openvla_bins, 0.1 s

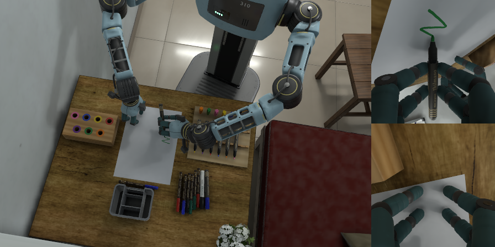R -199 -33 1323, -4 38 92, 36 -86 37, 25, tips 19 -21 131, 19 21 131, -19 20 131, -19 -21 131. L -84 -2 1286, -66 -20 73, -75 27 -61, 6, tips 19 11 129, 19 -12 130, -19 -12 130, -19 11 130. Base. Camera 1235, 4 -38 -93

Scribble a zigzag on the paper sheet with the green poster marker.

128 128 128 128 128 128 64 128 128 128 128 128 128 128 128 128 128 128 128 134 126 129 128 128 128 0 128 128 129 128 128 128 128 128 128 128 128 128 128 128 128
